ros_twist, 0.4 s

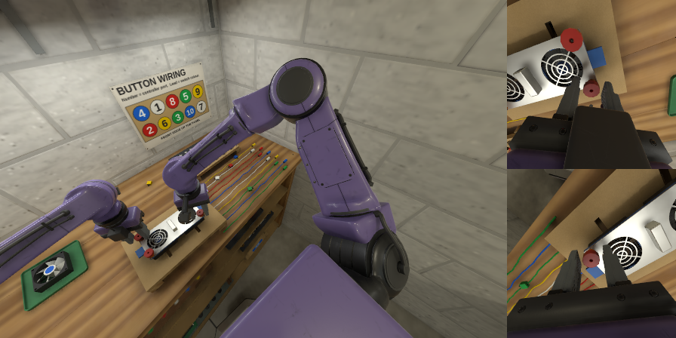R 462 -93 95, 0 0 -100, 36 93 0, 36. L 508 95 96, 0 0 -100, 36 93 0, 36. Base. Camera 112 -51 629, 53 -44 -72, -63 -77 0

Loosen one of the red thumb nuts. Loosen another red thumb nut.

right_twist: {linear: {x: 0.000, y: 0.000, z: 0.001}, angular: {x: -0.01, y: -0.01, z: -1.94}}
right_gripper: {position: 0.036}
left_twist: {linear: {x: -0.001, y: 0.001, z: 0.000}, angular: {x: 0.00, y: 0.00, z: -1.95}}
left_gripper: {position: 0.036}
cmd_vel: {linear: {x: 0.000, y: 0.000}, angular: {z: 0.000}}
